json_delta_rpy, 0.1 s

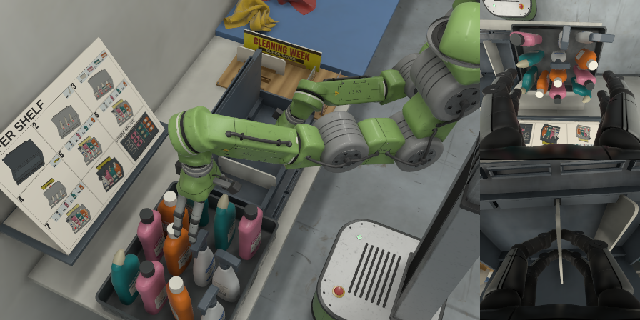R 464 68 87, 34 1 -94, 2 100 1, 0, tips 18 -8 146, 18 7 146, -18 8 146, -18 -8 146. L 462 502 345, 0 0 -100, 0 100 0, 126, tips 18 74 147, 18 -74 147, -18 -74 147, -18 74 147. Base. Camera 125 1020 1311, 26 -55 -79, -90 -43 0

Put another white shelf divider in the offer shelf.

{"right": {"position": {"x": 1.3, "y": -0.2, "z": -4.2}, "rotation": {"roll": 0.3, "pitch": 1.2, "yaw": 0.0}}}
